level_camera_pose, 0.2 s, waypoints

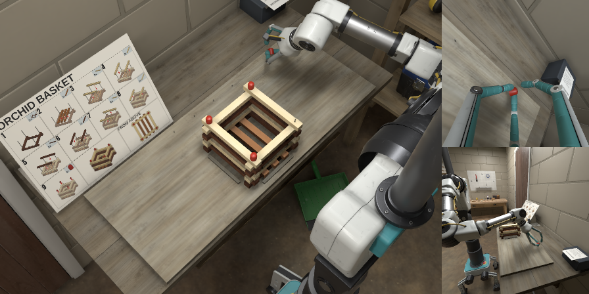R 139 1200 1093, -30 78 54, 57 -31 76, 21, tips 0 -11 199, 19 11 200, -17 7 202. Base. Camera 1264, -1 85 52, 100 1 0
R535800523470578554557469576021t500500500i500500500m500500500 B500500500

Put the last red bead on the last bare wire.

R535801522464567565560463571006t500508497i501501501m512487495
